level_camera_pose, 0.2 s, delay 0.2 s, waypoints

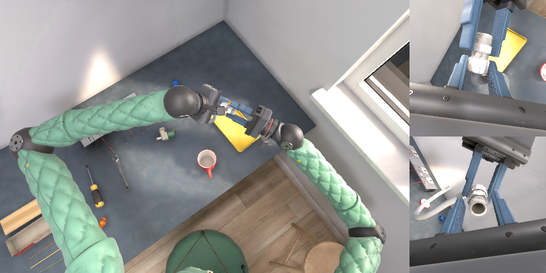R 86 775 332, -89 -4 45, 18 -95 27, 44. L 57 774 347, 60 74 28, -39 59 -71, 32. Base. Camera 1125, 0 96 30, 100 0 0
R521694333411496545518405527044 L514693337560574528461559429032 B500500500

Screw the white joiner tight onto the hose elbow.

R522694333411497545479415452044 L514694337558577525460555426000
